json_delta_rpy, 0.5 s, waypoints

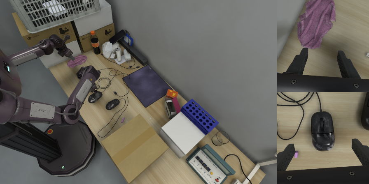R 414 5 99, 4 1 -100, 24 -97 0, 110. L 389 352 140, 18 18 -97, 45 -89 -9, 56. Base. Camera 341 -658 1080, 30 43 -85, 85 -53 3

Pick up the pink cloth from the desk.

{"right": {"position": {"x": 0.1, "y": -0.3, "z": -18.1}}, "left": {"position": {"x": 0.5, "y": 0.0, "z": -19.2}, "rotation": {"roll": 0.1, "pitch": 0.0, "yaw": 0.0}}}
